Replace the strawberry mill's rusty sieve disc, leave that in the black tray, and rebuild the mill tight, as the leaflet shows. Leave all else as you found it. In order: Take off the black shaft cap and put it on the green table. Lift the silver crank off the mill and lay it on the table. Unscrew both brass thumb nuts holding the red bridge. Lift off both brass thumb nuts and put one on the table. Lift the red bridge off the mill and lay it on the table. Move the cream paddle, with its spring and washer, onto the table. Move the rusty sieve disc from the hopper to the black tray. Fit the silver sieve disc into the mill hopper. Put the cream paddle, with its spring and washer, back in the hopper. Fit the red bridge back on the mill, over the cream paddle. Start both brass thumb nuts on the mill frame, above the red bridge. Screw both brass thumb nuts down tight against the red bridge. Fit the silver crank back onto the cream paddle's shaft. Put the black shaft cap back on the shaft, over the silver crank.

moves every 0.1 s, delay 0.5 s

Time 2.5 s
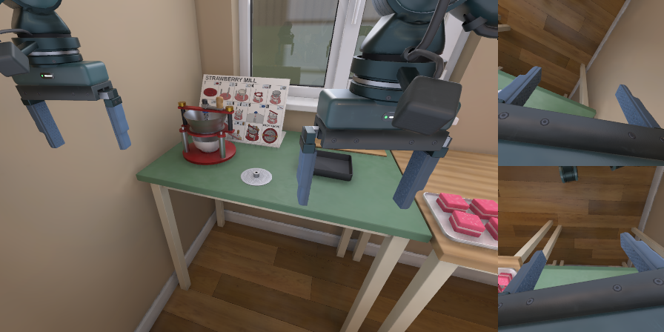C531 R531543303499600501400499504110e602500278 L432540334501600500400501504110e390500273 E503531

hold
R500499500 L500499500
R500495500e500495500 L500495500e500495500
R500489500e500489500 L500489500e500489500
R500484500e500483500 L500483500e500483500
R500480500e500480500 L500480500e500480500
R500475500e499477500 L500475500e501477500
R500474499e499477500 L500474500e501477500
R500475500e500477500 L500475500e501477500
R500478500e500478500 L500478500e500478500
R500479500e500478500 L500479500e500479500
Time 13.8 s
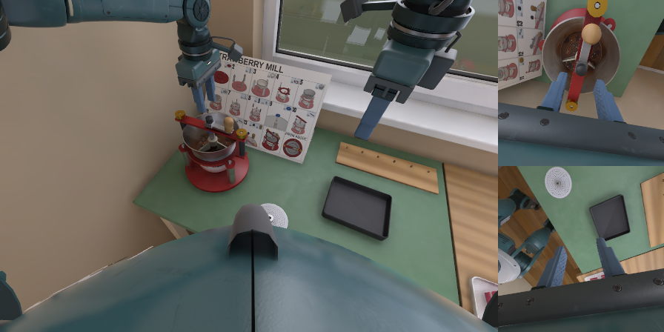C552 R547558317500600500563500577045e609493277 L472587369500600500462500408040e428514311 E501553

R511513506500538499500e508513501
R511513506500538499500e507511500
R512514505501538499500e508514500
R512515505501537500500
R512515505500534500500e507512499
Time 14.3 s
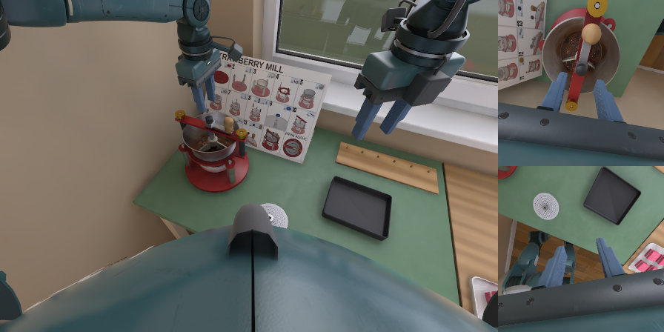C552 R552565320500600499598500520045e612497277 L472587369500600500462500408040e428514311 E501553

R511513505500527500500e506513500
R508510504500519499500e505510500
R504505502500510499500e503505500
R501502501e501503501
hold
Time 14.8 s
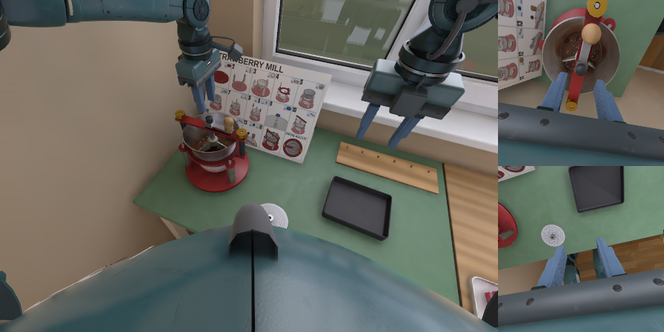C552 R558572323500600500588500453045e616504277 L472587369500600500462500408040e428514311 E501553

hold
L500511499
L500521499
L500526499
L501523500
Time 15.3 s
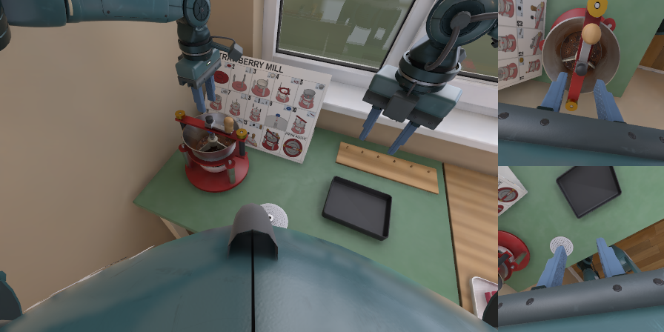C552 R561576324500600500575499434045e618508277 L472587369500600500462500408040e428514311 E501553

L500518500
L500512500e499510502
L500506500e498507501
Le499504501
hold
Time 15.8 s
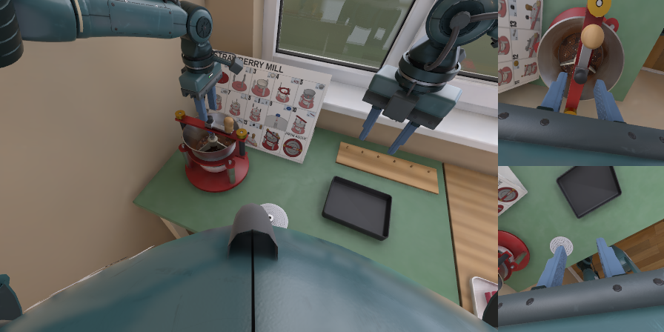C552 R561576324500600500575499434045e618508277 L472597369500600500462500408040e429519312 E501553

L500500500500500501460
hold
hold
hold
hold
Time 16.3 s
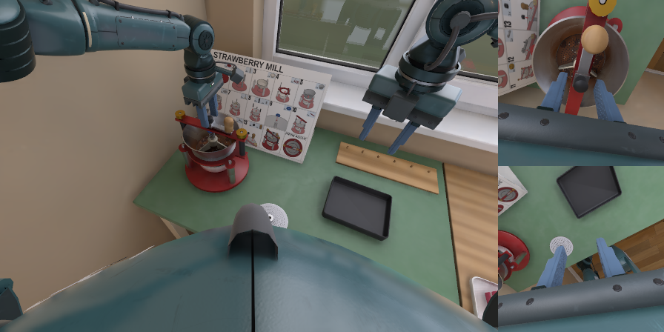C552 R561575324500600500575499434045e618508277 L472600369500600500462500408040e428522313 E501553

hold
hold
hold
L500496500
L500492500
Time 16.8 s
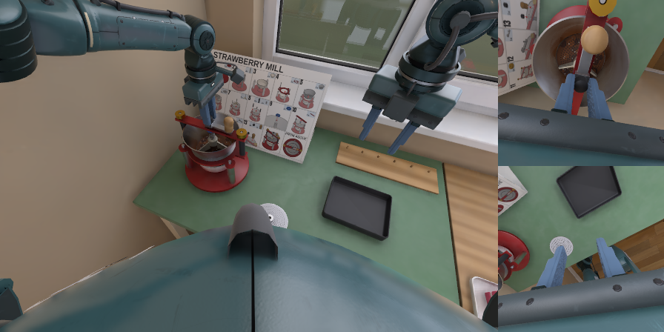C552 R561575324500600500575499434045e618508277 L472600369499600500462500408019e428522313 E501553

hold
hold
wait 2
L502486496
L506473490
L515472477
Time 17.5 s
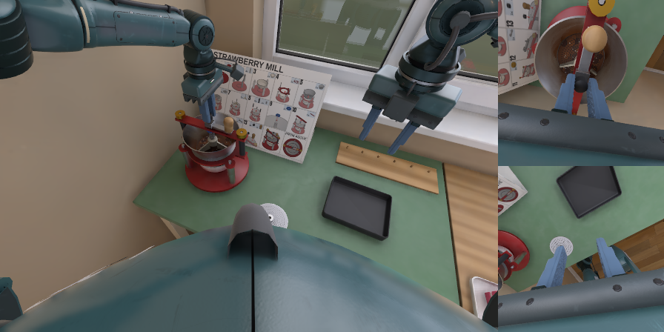C552 R561575324500600500575499434045e618508277 L472598369500600500462500408019e428521313 E501553

L523484464e496478493
L527500458e500483495
L527513458e504491498
L525526462e508502502
L522535465500499499500e511507504
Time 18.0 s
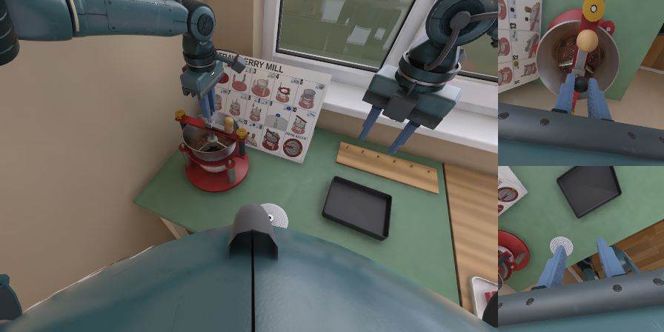C552 R561575324500600500575499434045e618508277 L476590364500600500462500408019e426515311 E501553

L519542470e514512506
L516545475e515517507
L512549481e517523508
L509551485e518528508
L507552489e512536507
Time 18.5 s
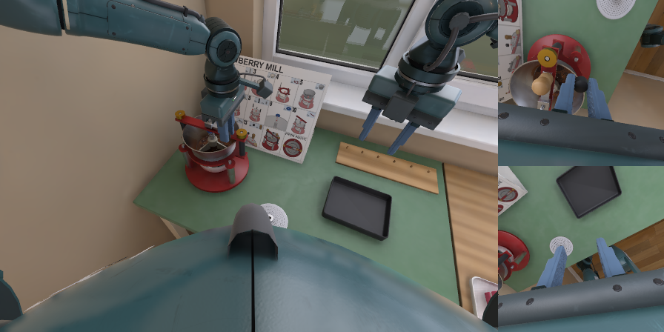C552 R561576324500600500575499434045e618508277 L489598344499600500462500407019e429512311 E501553

L505553492500499500500e506544505
R500500500e500501500 L503553496e502550502
Re500498499 L501551498e501551499
L500544499e500543496
L500535499
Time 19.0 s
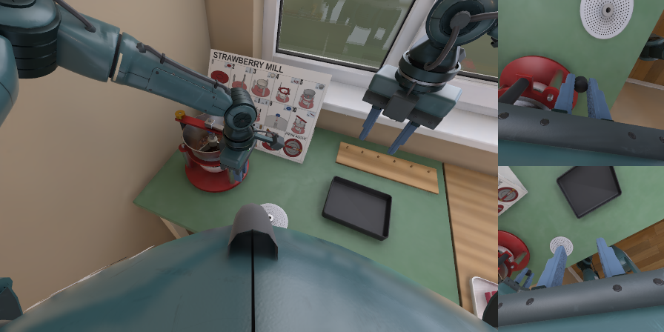C552 R561576324500600500575499434045e618508277 L495622334500600500463500407019e436521314 E501553

L500523500
L500515500
hold
L500502500
hold
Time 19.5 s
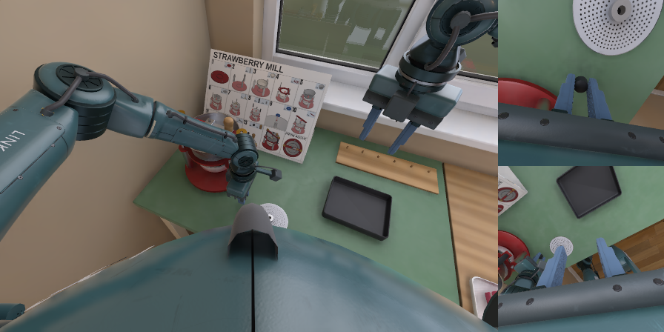C552 R561575324500600500575499434045e618508277 L496647332500600499464499407019e439546314 E501553

hold
L500500500
hold
hold
hold
L500500500500500500514
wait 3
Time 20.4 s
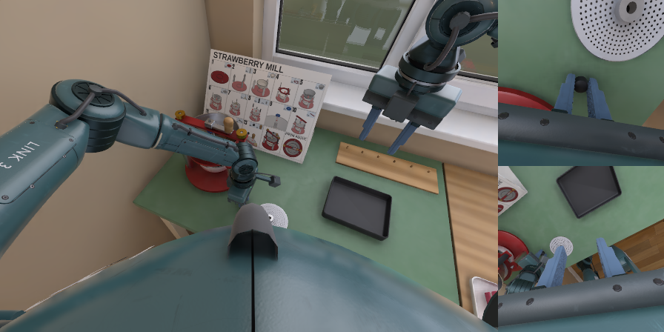C552 R561576324500600500575499434045e618508277 L496653332500600500464500407019e440551313 E501553

L500495500500500500507
L500481500
L500466500
L500453501e489467504
L500448501e487463502
Re500499500 L499445502e487464500
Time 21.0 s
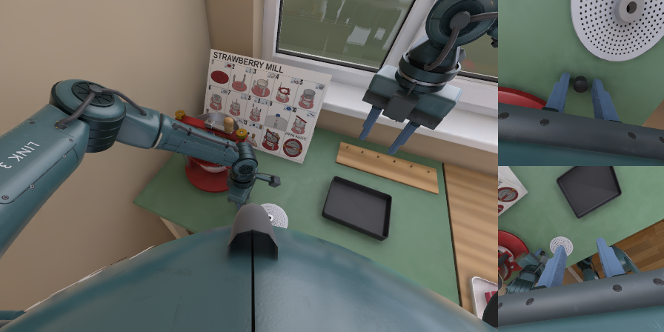C552 R561576324500600500575499434045e618508277 L496652332500600500464500407037e440551314 E501553

L498446503499501500500e486467498
L496446506e487470497
L493447511e486470495
L490448516
L487452521500501500500
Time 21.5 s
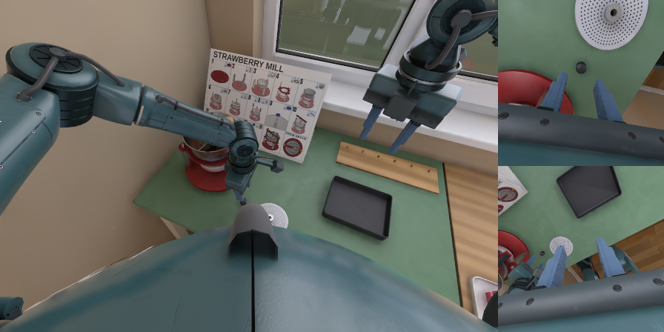C552 R561575324500600500575499434045e618508277 L496631333500600500464500407040e434535315 E501553

L483458527
L478466534
L474476540
L473487543500501501500
L471499544500501501500e503506502
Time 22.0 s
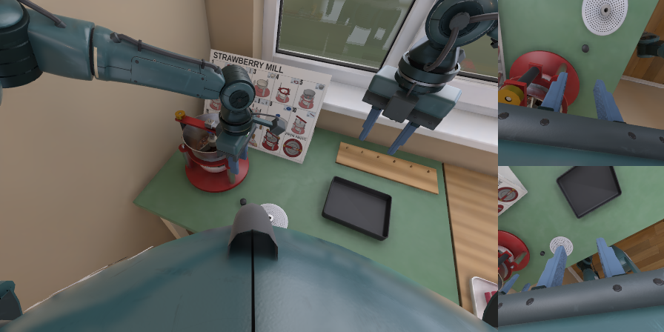C552 R561576324500600500575499434045e618508277 L493606337500600500462500407040e427522313 E501553

L474508540
L480514531
L489514518
L495509508
hold
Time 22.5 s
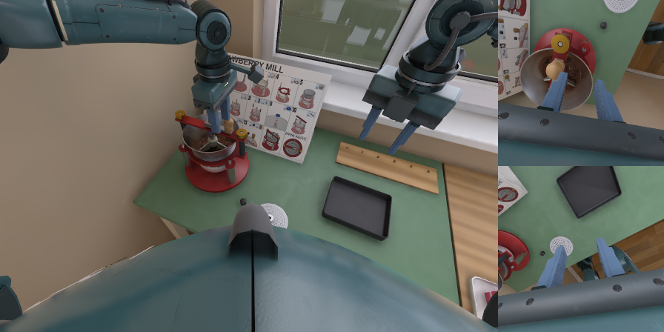C552 R561576324500600500575499434045e618508277 L481589355500600500461500408040e422519311 E501553

L500500501
hold
L500500500
L500503499
L500511500
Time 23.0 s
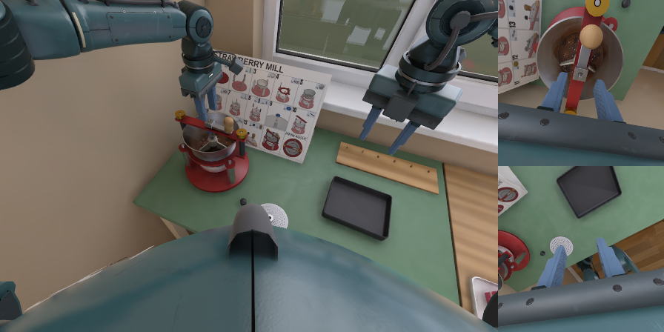C552 R561575324500600500575499434045e618508277 L472594369500600500461500408040e425524312 E501553

L500518500
L500518500
L500515500
L500511500
L500508500
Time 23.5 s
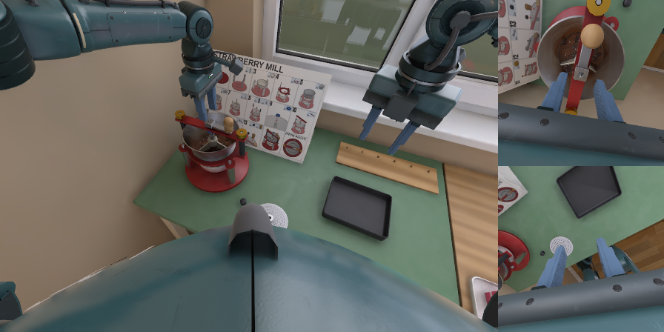C552 R561575324500600500575499434045e618508277 L472595369500600500461500408040e425524312 E501553

hold
hold
L500499500500500500470
hold
L500500500
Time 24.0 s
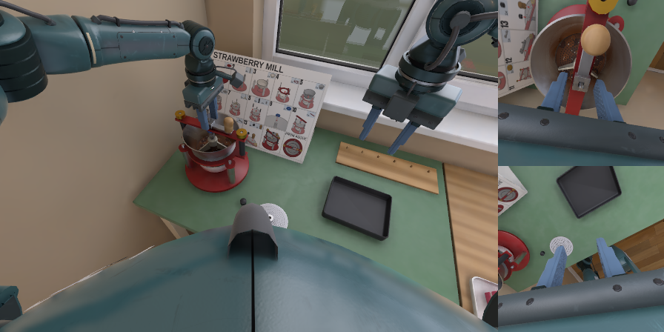C552 R561575324500600500575499434045e618508277 L472603369500600500461500408040e426529313 E501553

hold
hold
hold
hold
hold
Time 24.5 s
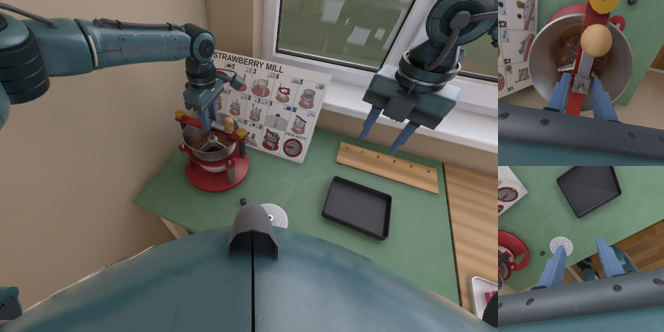C552 R561575324500600500575499434045e618508277 L472604369500600500461500408027e426529313 E501553

L500493500
L500486500
L500482500
L500484500e500489499
L500489500
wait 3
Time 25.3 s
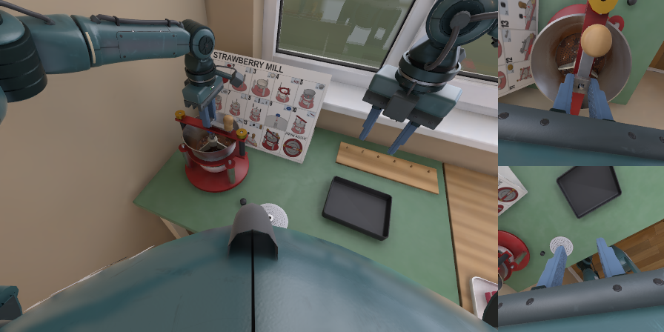C552 R561575324500600500575499434045e618508277 L472601369500600500461500408022e425528313 E501553

L508491495
L518485487
L527490475
L530502465
L526513458e499495499
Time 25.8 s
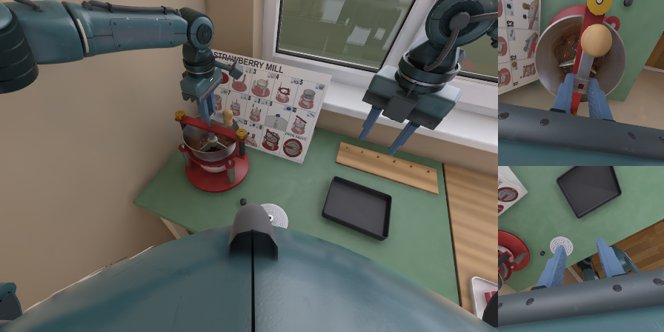C552 R561576324500600500575499434045e618508277 L472597369500600500461500408022e425525313 E501553

L518522456e497498499
L509529457499500499500e493504499
L502534460e491508499
L496539463499502499500
L493541468500506499500
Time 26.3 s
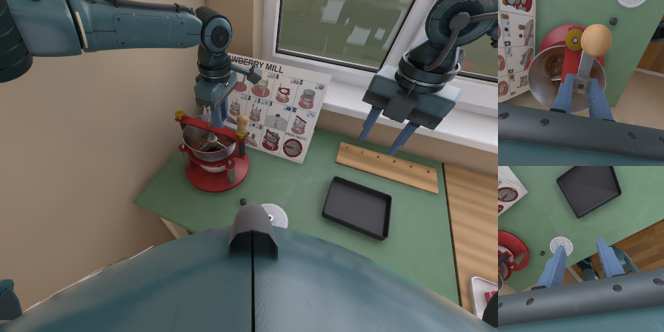C552 R561576324500600500575499434045e618508277 L484596355499600500461500408022e426521312 E501553

L491542473500511500500
L491543479500516500500
L492542484499518500500e500520501
Re500502500 L494542488499519500500e504521502
L496542493500518500500e508523502
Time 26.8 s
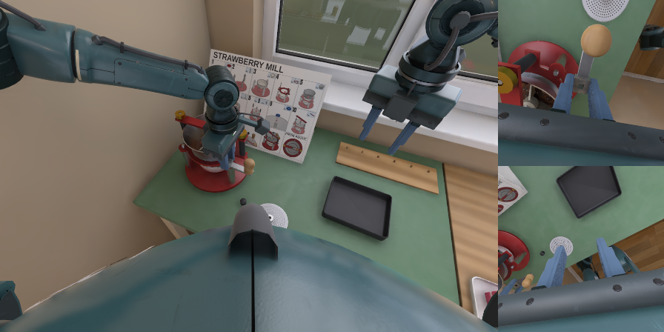C552 R561575324500600500575499434045e618508277 L486612336500600500459500409022e423524312 E501553

L498543497500517500500e504532499
L499539499500513500500e503536497
L499533499500508499500
L500523500501504499500
L500514500
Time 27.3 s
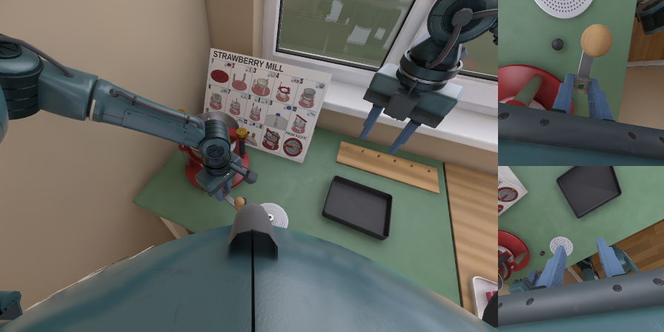C552 R561575324500600500575499434045e618508277 L482636327500600500431500427022e423537313 E501553

hold
L499503500
hold
hold
L500500500500500500500
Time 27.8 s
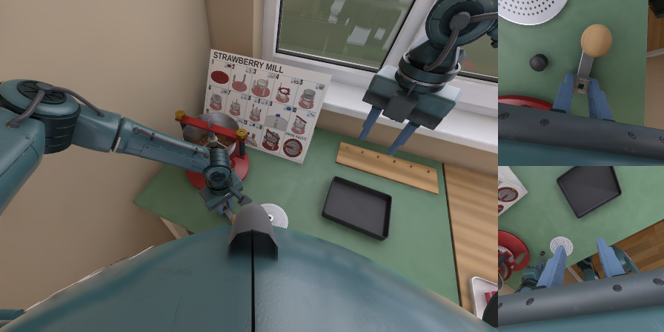C552 R561576324500600500575499434045e618508277 L482652327501600500422500438022e424551311 E501553

hold
hold
hold
L500500500500500500514
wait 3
R499500500 L500499500500500500509
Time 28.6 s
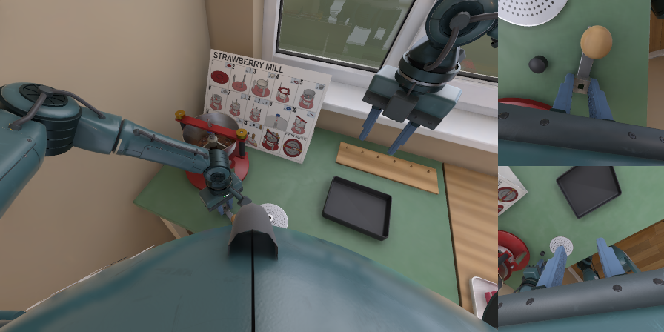C552 R561576324500600500575499434045e618508277 L482653327501600499422501438022e424551311 E501553

R490503505500494500500 L499489500501501501500
R479506512500487500500 L499475501501503501500
R468508518500478500500 L500460505500508501500
R462509521500471501500 L501449508500513501500e493467502
R461510522500467501500 L501443514500518500500e492462501
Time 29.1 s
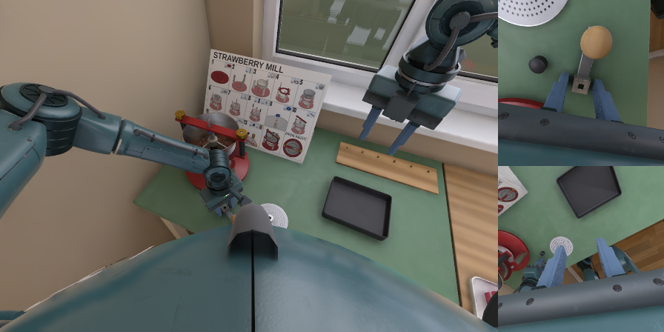C552 R561576324500600500575499434045e618508277 L482653327501600499422501438040e424551311 E501553

R462510521500466501500 L500443520499522500500
R464509520501466500500e468505527 L498446527499524500500
R465508520501466500500e469505524 L496449533499525500500
R466509519500465501500e469508522 L492454539500525500500
R467509518500465501500 L488460543500526500500
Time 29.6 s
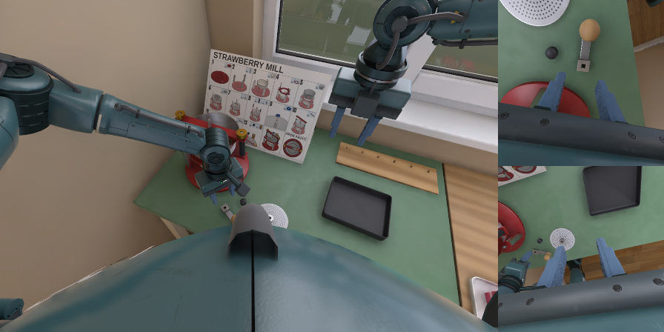C552 R547579332500600499593500465045e609507288 L482634329500600501414500450045e421541312 E501553

R467508519500466501500 L482465546500527500500
R466509519501466500500 L476470548500527501500
R465509520501466500500 L469478547500525501500
R463509521500465500500 L463484545500524500500
R462510522500466501500 L458491540500521500500
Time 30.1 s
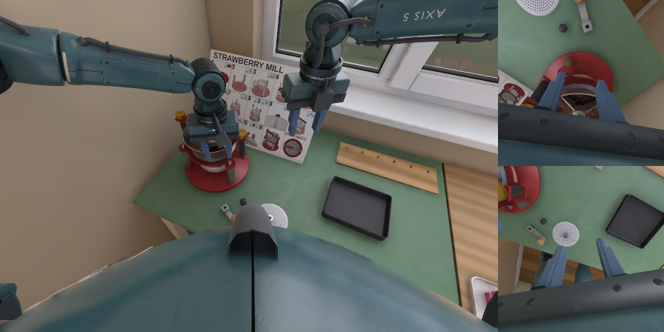C552 R528584342500600499596500527045e591511303 L479607346500600500400500492045e418526311 E501553

R461510521500469501500 L457497533500518500500e501505501
R467508518501476500500 L463503523500514501500
R474506514501483500500 L472506515501509501500
R485504509501490501500 L485506507501505500500
R494502504
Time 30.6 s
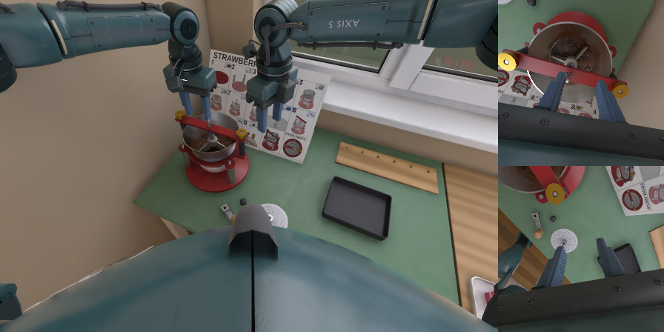C552 R509589352501600499562500578045e572518311 L463594370501600500407501537045e418526311 E501553

hold
hold
R498510500 L500509500
R495520499 L499517501500500501500
R495526498 L500520501
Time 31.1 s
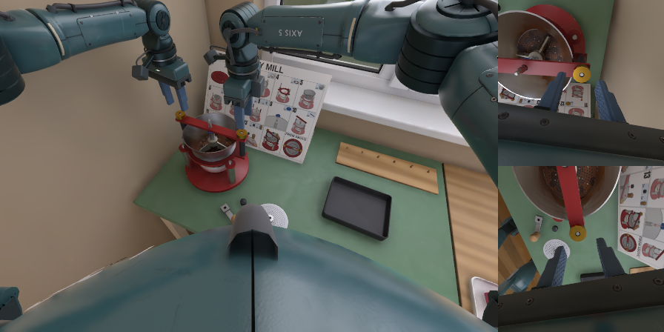C552 R495592360500600500532500595045e554526314 L449596379501600500415501553045e418530311 E501553

R497523499 L500516500
R499518499 L501512500
R500512500 L500509500
R500506500 L500505500
R500502500
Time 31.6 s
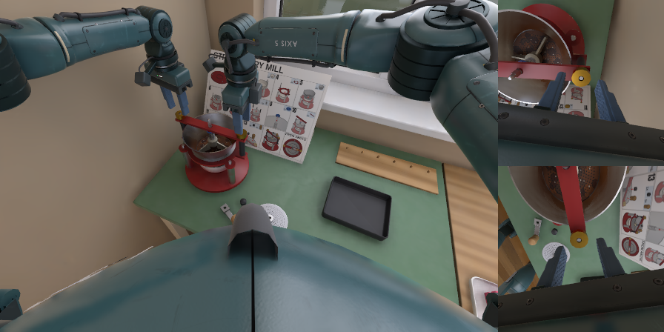C552 R494598359500600500533500595045e553528314 L449600379500600500415500553045e418532311 E501553

hold
R500500500500500499473 L500500500500500500473
hold
hold
hold
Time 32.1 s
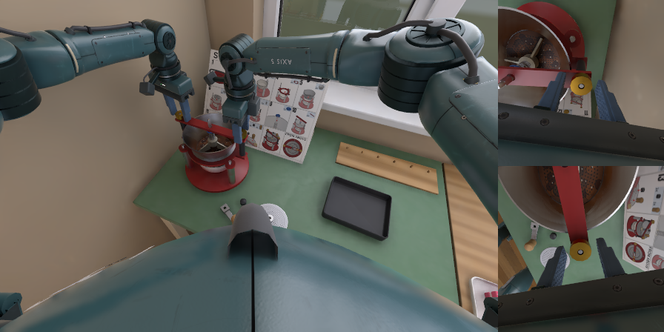C552 R493605359500600500533500595045e552533314 L449605379500600500415500553045e419535312 E501553

hold
hold
hold
hold
R500499500500479501500 L500500500500479500500
R500499500499458501500e503501499 L500500500500458500500e501496500
